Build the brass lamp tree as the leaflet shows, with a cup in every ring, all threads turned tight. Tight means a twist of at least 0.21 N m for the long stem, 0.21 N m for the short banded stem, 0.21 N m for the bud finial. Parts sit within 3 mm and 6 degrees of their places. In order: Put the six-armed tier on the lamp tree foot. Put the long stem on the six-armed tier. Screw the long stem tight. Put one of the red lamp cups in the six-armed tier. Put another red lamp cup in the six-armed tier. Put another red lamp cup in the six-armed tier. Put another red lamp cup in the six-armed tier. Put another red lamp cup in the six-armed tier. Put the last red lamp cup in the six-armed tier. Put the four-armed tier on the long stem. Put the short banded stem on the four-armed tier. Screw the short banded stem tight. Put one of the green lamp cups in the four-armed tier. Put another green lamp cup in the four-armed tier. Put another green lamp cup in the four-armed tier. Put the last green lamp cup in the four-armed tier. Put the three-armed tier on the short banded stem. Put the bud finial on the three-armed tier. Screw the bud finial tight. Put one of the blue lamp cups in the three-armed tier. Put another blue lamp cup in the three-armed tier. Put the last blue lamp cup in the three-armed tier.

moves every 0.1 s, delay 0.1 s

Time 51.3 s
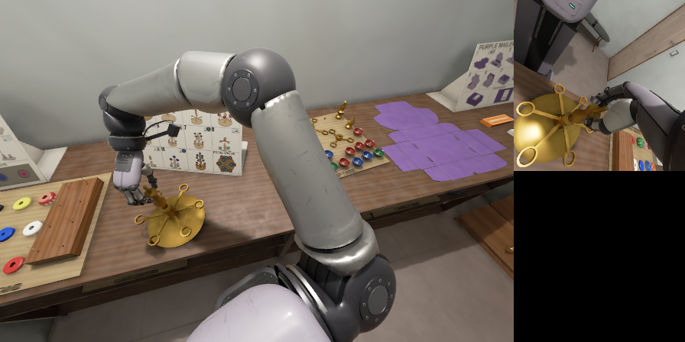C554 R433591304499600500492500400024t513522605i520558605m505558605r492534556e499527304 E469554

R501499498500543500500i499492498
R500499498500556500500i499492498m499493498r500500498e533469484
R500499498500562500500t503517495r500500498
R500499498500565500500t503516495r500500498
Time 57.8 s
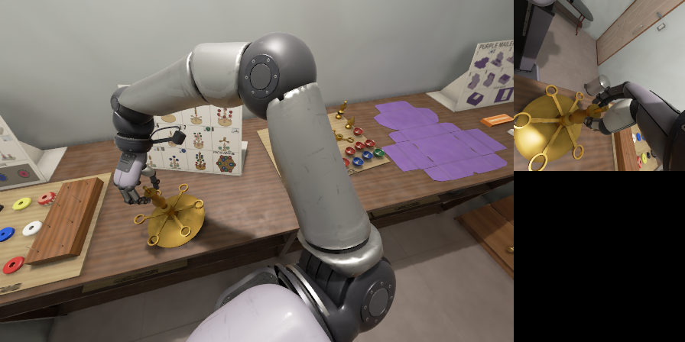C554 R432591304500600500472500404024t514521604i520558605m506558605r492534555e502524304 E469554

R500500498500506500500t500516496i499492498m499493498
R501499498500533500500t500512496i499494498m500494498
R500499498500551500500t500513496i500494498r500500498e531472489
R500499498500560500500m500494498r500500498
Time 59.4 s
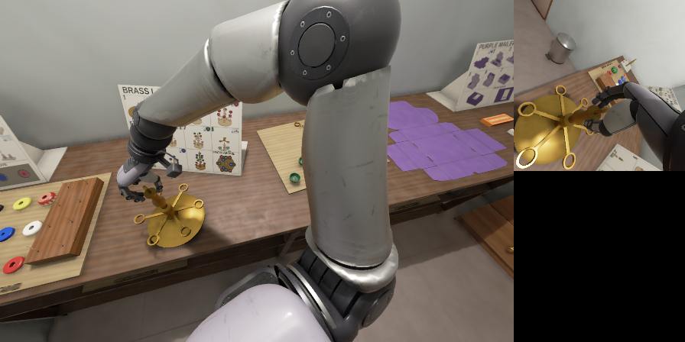C554 R432591304500600500414500448028t511519604i520559605m505560605r492534550e512513296 E469554

R500500501500437500500t502510498i499496499m500496499r500500503
R500500499500443500500t502515497i499494499m500494499r500500498
R500500498500452500500t501516495i499493498m500493498
R500500498500478499500t500515496i499492498
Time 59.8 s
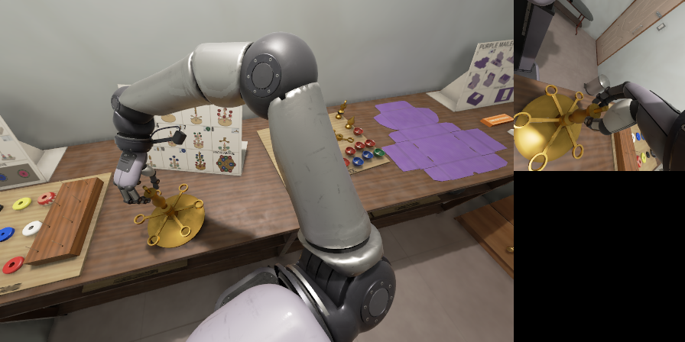C554 R432591304500600500472500404022t514523604i520557605m505558604r492534554e503524305 E469554

R500500498500506499500t499515496m500494498r500500498
R500500498500533500500r500500498
R500500498500550500500r500500498e531472490
R500500498500560500500t500511497i500495499m500496499r500500498
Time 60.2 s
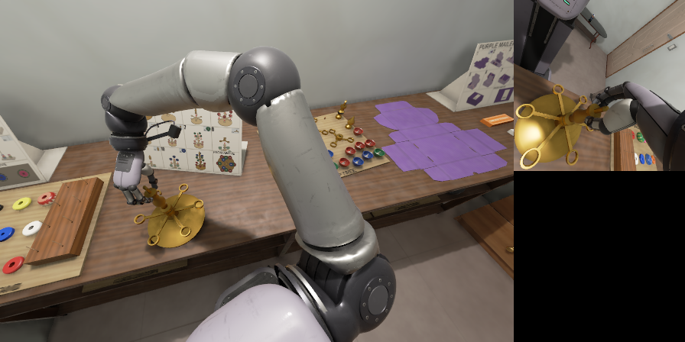C554 R432591304500600500478500402021t513523604i520556605m505557604r492533551e501526305 E469554

R499499498500564500500r500500498
R499500499500565500500t501513496m500495498
R499500499500564500500t502515496i499494499m500494498r499501499e514468454
R499500500500558501500t502516496
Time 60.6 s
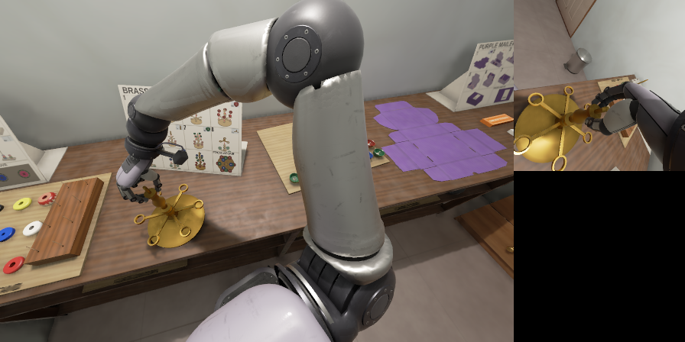C554 R432591304500600500419500441022t511522604i520556605m505557604r492533549e511515298 E469554

R499500500500549501500r500501499
R500500500500533501500t503516495r500501499
hold
R499500501
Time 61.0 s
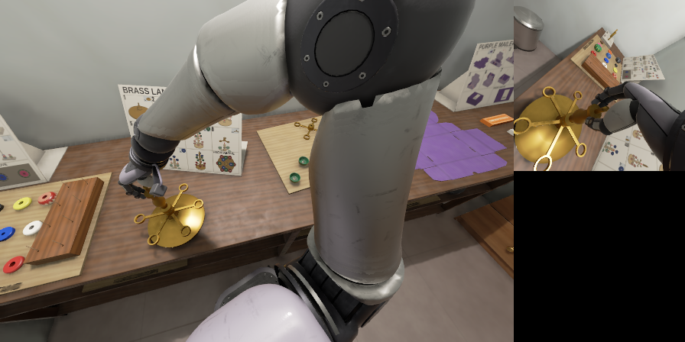C554 R432591304500600500400500497021t511523604i520556605m505557605r492535548e512507283 E469554

Rt503514496r500501499
hold
R499500500
R499500500501495499500t501509498i499496499m500496499
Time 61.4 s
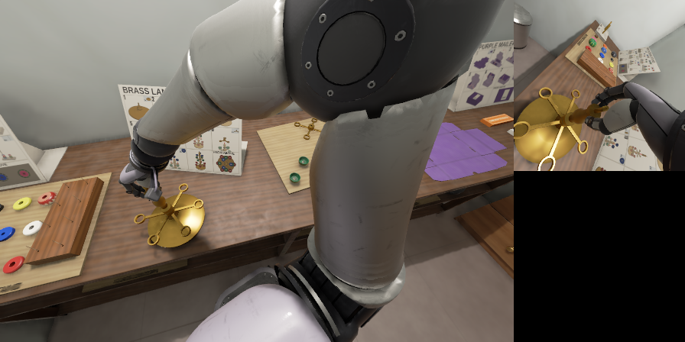C554 R432591304499600500400499503021t513523604i520556605m505557605r491536547e512506281 E469554

R499500500500484499500t500502500i500499500m500499500
R499500499500469500500t500499500i500501500m500501500e504512532
R499500499500454500500t500498500i500503500m500503500
R500500500500443500500t499497500i500504500m500504500
